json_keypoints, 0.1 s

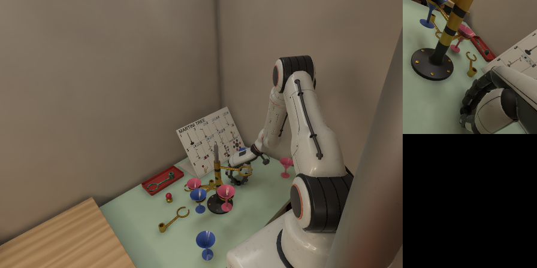R 572 -178 22, 2 3 -100, 68 73 3, 19, tips 21 45 176, 33 86 178, 9 86 178, -14 57 91, -30 56 82. Base. Camera -106 367 790, 78 -41 -48, -51 -86 -9
{"arm": {"points": [569.3, -180.6, 142.2, 558.3, -191.8, 21.6, 585.1, -163.3, 22.9], "thumb": [21.4, 45.4, 176.4], "index": [33.5, 85.8, 177.8], "middle": [9.0, 86.0, 177.7], "ring": [-14.2, 57.3, 91.1], "little": [-30.2, 56.0, 81.9]}, "base": [0.0, 0.0, 0.000]}

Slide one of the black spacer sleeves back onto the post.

{"arm": {"points": [569.5, -180.4, 160.2, 563.8, -185.9, 39.9, 580.3, -168.3, 40.7], "thumb": [22.3, 55.0, 173.9], "index": [32.5, 80.8, 176.8], "middle": [9.0, 82.6, 176.1], "ring": [-14.2, 57.3, 87.1], "little": [-29.2, 57.0, 77.9]}, "base": [0.1, -0.1, 0.000]}
